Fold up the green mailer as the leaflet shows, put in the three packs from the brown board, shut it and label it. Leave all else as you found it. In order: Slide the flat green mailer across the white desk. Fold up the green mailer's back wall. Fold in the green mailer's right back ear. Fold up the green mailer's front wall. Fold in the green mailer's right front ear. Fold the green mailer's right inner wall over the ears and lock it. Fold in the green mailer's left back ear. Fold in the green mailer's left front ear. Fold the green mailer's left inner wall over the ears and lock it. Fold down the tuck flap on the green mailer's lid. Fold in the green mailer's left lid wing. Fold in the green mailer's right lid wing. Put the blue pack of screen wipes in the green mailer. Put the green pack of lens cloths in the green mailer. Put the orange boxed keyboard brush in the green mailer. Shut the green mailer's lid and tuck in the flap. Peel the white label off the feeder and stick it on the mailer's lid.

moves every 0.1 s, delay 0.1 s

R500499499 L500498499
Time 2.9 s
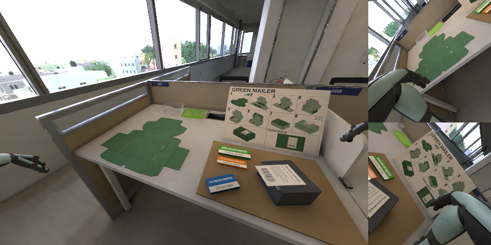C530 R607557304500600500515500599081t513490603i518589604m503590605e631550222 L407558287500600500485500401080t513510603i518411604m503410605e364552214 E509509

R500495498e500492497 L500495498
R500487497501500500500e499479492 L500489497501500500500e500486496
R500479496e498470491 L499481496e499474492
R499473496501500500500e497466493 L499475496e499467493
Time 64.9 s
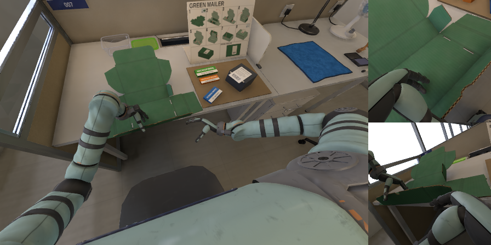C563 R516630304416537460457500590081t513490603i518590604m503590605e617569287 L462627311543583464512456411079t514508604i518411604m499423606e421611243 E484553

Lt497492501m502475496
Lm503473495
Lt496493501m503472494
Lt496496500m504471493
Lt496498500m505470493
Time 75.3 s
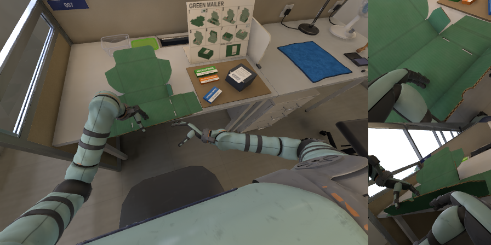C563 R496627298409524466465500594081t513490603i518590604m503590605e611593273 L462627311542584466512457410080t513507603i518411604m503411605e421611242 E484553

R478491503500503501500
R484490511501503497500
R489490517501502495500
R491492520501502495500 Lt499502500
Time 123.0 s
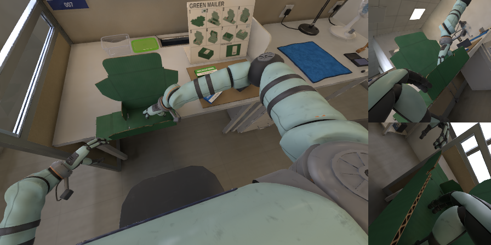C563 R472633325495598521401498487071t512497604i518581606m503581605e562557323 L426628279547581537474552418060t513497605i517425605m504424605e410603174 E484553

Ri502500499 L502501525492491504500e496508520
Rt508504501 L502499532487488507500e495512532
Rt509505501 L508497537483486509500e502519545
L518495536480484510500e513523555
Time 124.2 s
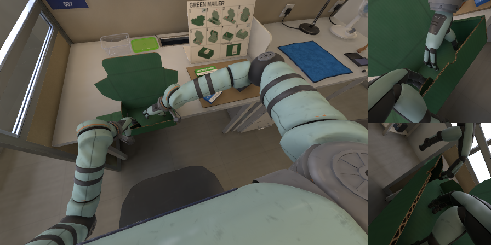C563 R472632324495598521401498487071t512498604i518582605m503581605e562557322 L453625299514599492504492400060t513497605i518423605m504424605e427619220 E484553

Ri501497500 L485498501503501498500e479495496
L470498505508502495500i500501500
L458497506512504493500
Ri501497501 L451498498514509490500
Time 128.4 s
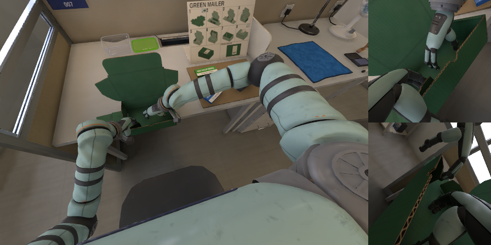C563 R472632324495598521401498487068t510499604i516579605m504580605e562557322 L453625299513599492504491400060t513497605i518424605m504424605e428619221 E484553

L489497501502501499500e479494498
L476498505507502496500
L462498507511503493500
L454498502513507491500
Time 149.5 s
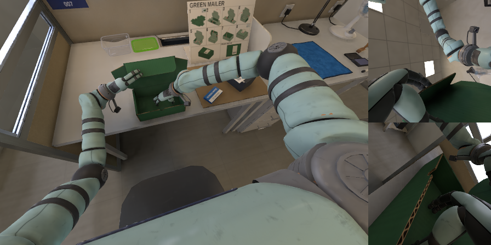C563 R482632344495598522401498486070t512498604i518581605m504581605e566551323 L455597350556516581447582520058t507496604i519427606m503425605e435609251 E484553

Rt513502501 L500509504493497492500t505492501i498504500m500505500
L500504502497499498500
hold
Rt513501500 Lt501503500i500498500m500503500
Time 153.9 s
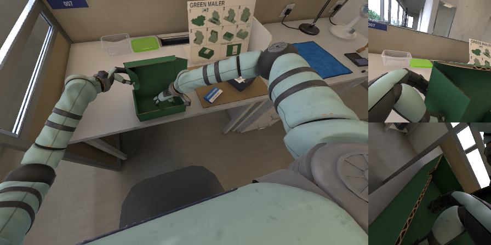C563 R482632344495598521401498485070t513497605i518580605m504581605e566551323 L449600355579553531537500407038t511488604i518437605m503436605e403595250 E484553

Rt512504500i500502500 L505497516500493500500t504498501
L501499513500495500500t503497501
L500499507t502496501
L500499503t501495500
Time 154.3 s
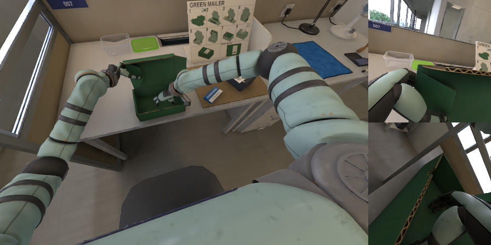C563 R482632344495598522401498485070t513498604i518582605m504581605e566551323 L452599362576553539546500411039t514489605i518437605m503436605e409596255 E484553

Ri500500501 Lt501495500
Ri500499500 Lt501495499
Rt511502501 Lt500495499
Lt500495499
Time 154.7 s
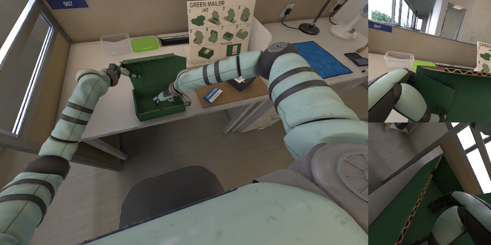C563 R482632344495598521401498485070t513498604i518582605m504581605e566551323 L452599362575553539546500411037t514486605i518437605m503436605e409596256 E484553

hold
hold
Rt511504500 Lt499496500
L500499498
L496499489500503500500
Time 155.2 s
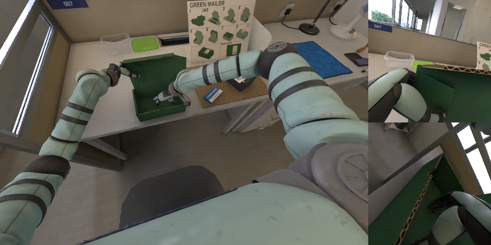C563 R482632344495598522401498486070t513498604i518581605m504581605e566551323 L452599362575553539546500411035t514485604i518437605m503436605e409596256 E484553

Rt511504501 L490499480500505501500
Ri500499501 L479498476499503502500t499499500
L468498475499501504500
Rt511505501i500499501 L462498477504502505500t499501500
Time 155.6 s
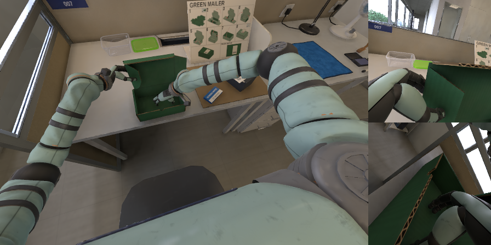C563 R482632344495598521401498486070t513498604i518581605m504581605e566550323 L447599355576554536543500410033t513482605i518437605m503436605e403596249 E484553

Ri500499500 L458499480510503506500t500502500
L459501484517505506500
L462502487521506505500t500502500
L470502491518504504500
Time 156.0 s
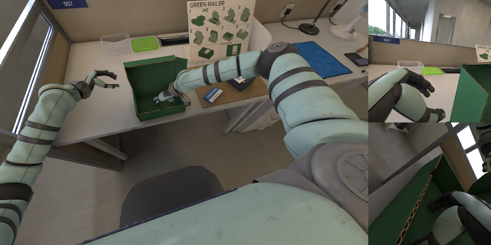C563 R482632344495598521401498486070t513498605i518581605m504581605e566551323 L427599345573554542537521409034t513484605i518437605m503436605e390593233 E484553

L479502494512502503500
L490501497506502501500
L498499500502501500500
Rt511505501
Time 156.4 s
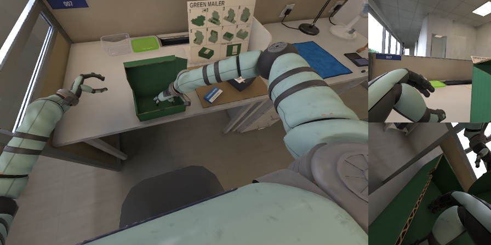C563 R482632344495598521401498486070t513498605i517581605m504581605e566551323 L419599343572550548533536413035t513485605i518437605m503436605e389594229 E484553

hold
hold
Rt510505500i501499500
R503502498t503506500i500495500m500495500 L504499498501503506500t500505500i500495500m500495500
R503489498t501510500i500489500m500489500 L510499494503508515500t500511500i500489500m500489500
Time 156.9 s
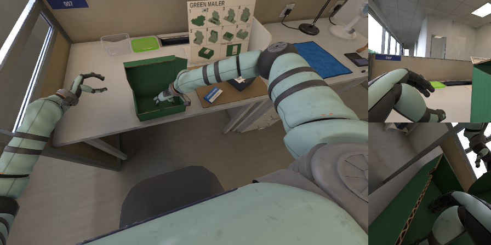C563 R482632344495598521401498486070t513498605i518581605m504581605e566551323 L419599343572550548533536413035t513485605i518437605m503436605e389594229 E484553

R502473498t500512500i500488500m500488500 L515499491505513522500t500516500i500484500m500485500
R501459497t498511500i500489500m500488500 L517498488506515526500t500513500i500487500m500487500
R506457497501500501500t499509500i500495500m500495500e512473498 L517497487506516527500
R515462498503500501500t500503500i500495500m500495500e518474496 L517499487505516527500
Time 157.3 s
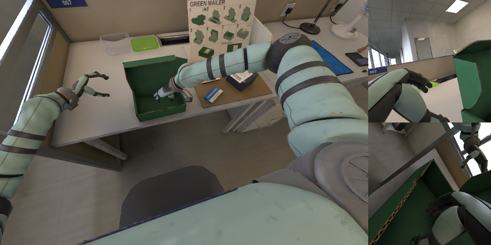C563 R483622343494598521401497486047t513509605i518569605m504568605e570544322 L424600339562568540505548412063t513499605i518422606m503422606e387591228 E484553

R530470500506500502500t500503500e531478491 L518500488505516527500
R548479501509500502500t500505499i500495499m500496499 L518500488505516528500
R556484503509501504500t501520495i500487497m500492498 L519499488505516528500
R554487505506504507500t500503500i500498500m500499500 L519500487505516527500
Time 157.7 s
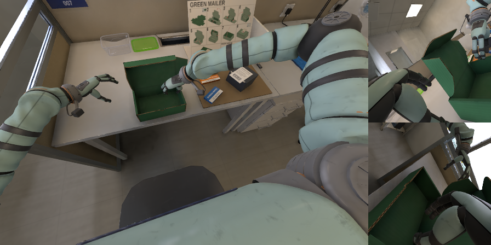C563 R495609344492595530401496486036t513515605i518563605m504564605e584533318 L431601334538586534464548420070t512502605i518419606m503419606e384585231 E484553

R542490509498508511500t500495501i500504501m500502501 L518500487505516527500
R525494515488513515500 L517501487505516527500
R513496520483516518500 L518502488505516526500
R510497521481516519500i500501500m500501500 L519503489504516526500e504494518
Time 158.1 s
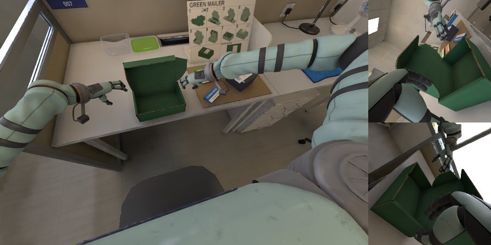C563 R512604349480594529402480498033t513517605i518563605m504563605e602535309 L437602329508593536429531436070t513502605i518419606m503419606e382580236 E484553

R509497520481516519500 L526505495501514522500
R508497518481516520500e508539490 L537508507496510513500
R508497518481517520500e505542489 L544510518491506505500
R509498519481517519500e502543489 L546511524488502498500
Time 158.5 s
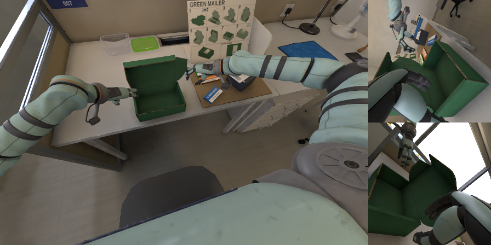C563 R515603357458590509415457530036t513515605i518564605m504564605e608550304 L449605328487592537412506453070t513502605i518419606m503419606e387578248 E484553

R509498519480517519500e499542489 L543515524488500495500
R508499518480516520500e496540490 L535521520490500495500
R507498517481516520500e493537490 L522529512494500496500
R506498517481517519500e492534490 L508537504
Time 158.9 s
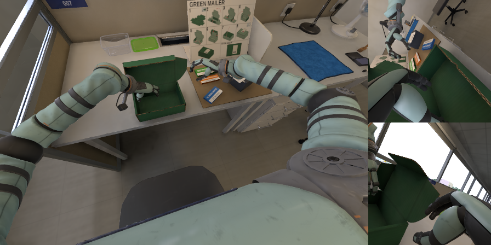C563 R519601366432573496444451566036t513515605i518564605m504564605e607570297 L468614338491598520411501455070t513502605i518419606m503419606e405581265 E484553

R504499517480517518500e489528494 L501537499500499499500
R501501520479517515500e487520500 L499532498
R493502524477515510500e484502513 L499524499
R482505528474512503500e478478530 L499518499
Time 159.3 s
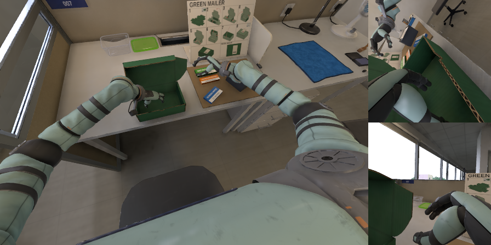C563 R520601376415553495473466590036t513515605i518564605m504564605e603577298 L469630339492598519411502454070t513502605i518419606m503419606e408588263 E484553

R479505528476510498500 L499510499
R483504523481508496500 L498506498
R489503515488505497500
R495500507495502498500
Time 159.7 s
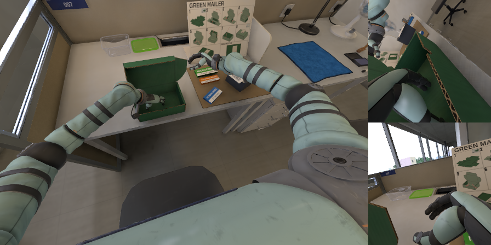C563 R513603386415551489485495599036t513515605i518564605m504564605e595568309 L470633340492598519411502454070t511502604i517419605m503419606e409589263 E484553

Lt502499500
hold
hold
R491499495
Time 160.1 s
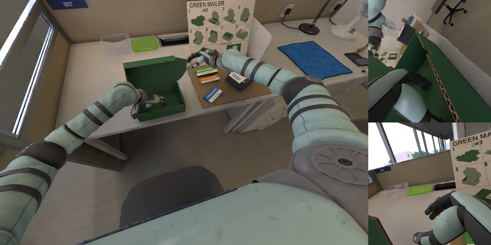C563 R512604388415552488486500599036t513515605i518564605m504564605e593565311 L470633340492598519411502454070t511502604i517419605m503419606e409589263 E484553

R483500490 Lt503499501
R480499487 Li502501500
R483499485
R493500480500498500500
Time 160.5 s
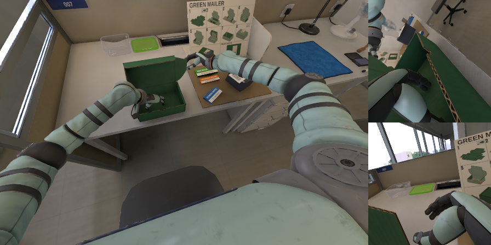C563 R506604384415552489487500599036t513515605i518564605m504564605e592563312 L470633340492598519411502454070t512502605i517419605m503419606e409589263 E484553

R503501474500497500500 Lt503498500
R504502470 Lt503498500
R499502470500498500500
R489497478500496499500t499498500
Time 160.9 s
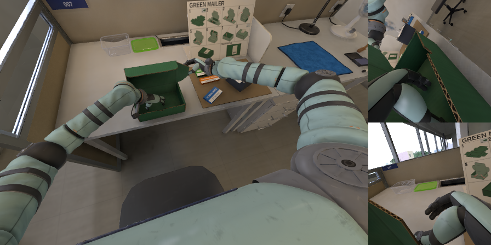C563 R506605374415552487485499599034t513517605i518564605m504564605e598559310 L470633339492598519411502454071t512503604i518419605m503419606e409589263 E484553

R480492488500494499500t499496500 Lt504498500
R473489495500494500500
R470489498500495500500t502495500
R469490499499498500500t504496500 Lt504497501
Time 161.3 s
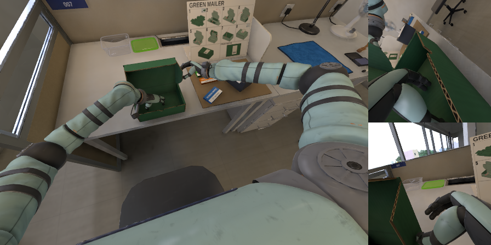C563 R498603367417552481477499597035t509516604i518564605m504564605e593554313 L469633340492598520411502454071t512503604i518419605m503419606e409589263 E484553

R469491499499502500500t505497500
R474493503500505500500t505499500
R480494508500507500500t505501501
R487496511500507500500 Li500502501
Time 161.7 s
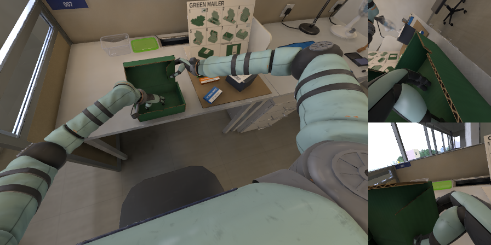C563 R488600367416552482479500598040t512511604i518564605m504564605e584545318 L469633340492598519411502454071t512503604i518419605m503419606e409589263 E484553

R492498511501506499500t503504500 Lt504497501
R496498507
R498498503t502505500 L498506499
Rt501505500 Lt505497501
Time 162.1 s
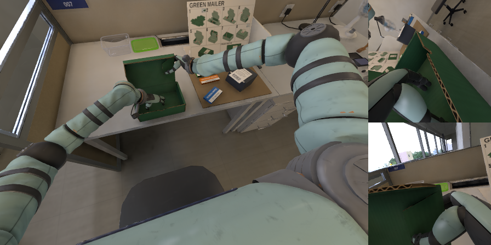C563 R484600372415552489486500599039t514512605i518564605m504564605e577539321 L470633340492598519411502454070t512502605i518419606m503419606e409589263 E484553

hold
Rt500505500
Lt502496501m500501500
Rt499505499 Lt501490501i500506501m500503500
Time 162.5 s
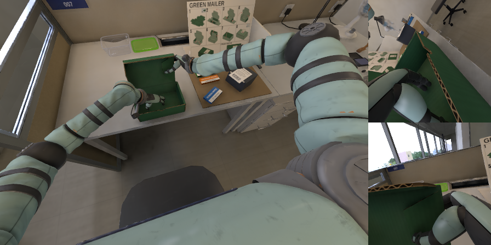C563 R484600372415552489487499599037t514514605i518564605m504564605e576539321 L469633340492598519411502454070t512502605i518419606m503419606e409589263 E484553

Lt501483501i500510501m500505500
Lt501482501i500511501m500505500
R501499499
R509500494500497500500 Lt502487501i500509501m500501500
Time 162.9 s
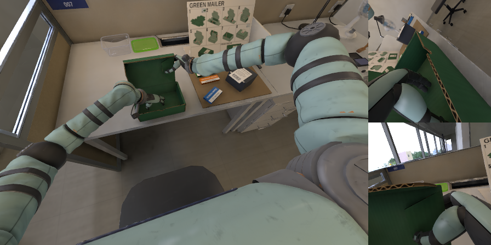C563 R484599372415552489487499599035t513516604i518564605m504564605e577539321 L469633340492598519411502454064t511500605i517420606m503424606e409589264 E484553

R520500489500495500500t499502500 Lt502492500i500505500m500499499
R532498491500496498500 Lt502495500i500503500m500498500
R540497497501499496500t499501500 Lt502497500i500502500m500497500
R542499502505499498500 Lt502498500i500501500
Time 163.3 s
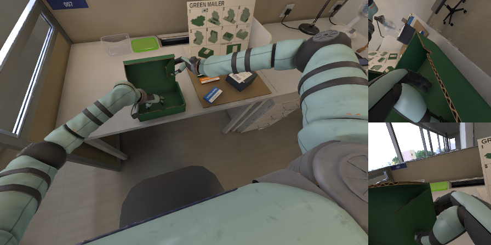C563 R494599368417554485482499598034t513518604i518564605m504564605e590540316 L469633340492598519411502454064t511500605i517422605m503423605e409589263 E484553

R540500505510498501500t500498500 Lt502499500i501500500m500498500
R535500507513497503500e535570466 Li501499500m500498500
R529500508514497504500t500498500e520575465 Lt502500500
R526501508514497505500t500498500e506572466
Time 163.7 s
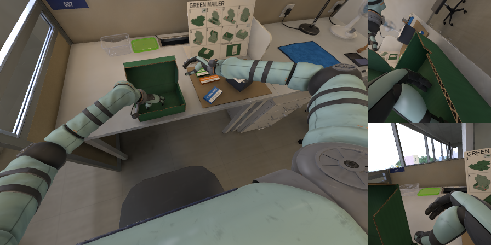C563 R509599371417555490479487597034t513517604i518564605m504564605e602557307 L469633340492598519411502454066t511500604i517422605m503421605e409589263 E484553

R525503508513498506500e496561470
R521503506512498506500 Li500498500
R515502504509498504500 Lt501500500
R507501501
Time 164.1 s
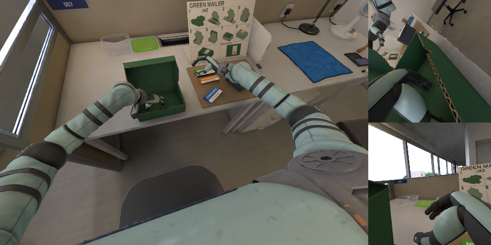C563 R519600374414551496477467591036t512515604i518564605m504564605e603582295 L469633340492598520411502454066t511500604i517422605m503420605e409589263 E484553

R501500500501500501500
hold
hold
hold
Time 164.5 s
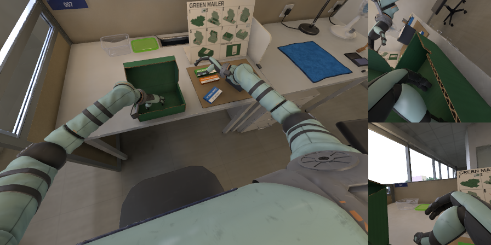C563 R521601375413549498477463590036t512515604i518564605m504564605e602586293 L469633340492598520411502454067t511501604i517422606m503420605e409589263 E484553

hold
R498499495502496495500
R499502485506489482500e509484505
R506509474511481465500e517469508
R524517470513478451500e522456508 Lt502501501
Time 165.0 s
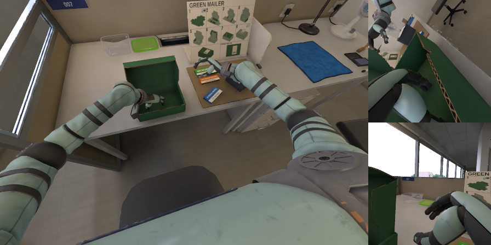C563 R523603368430571491453464581036t512515604i518564605m504564605e606579294 L469632340493598520411502454067t511501604i517422606m503420605e409589263 E484553

R545519476513481444500e523450504
R555513487512488448500e518454502
R545504495508494463500
R524499499504498481500 Lt502500500i501498500
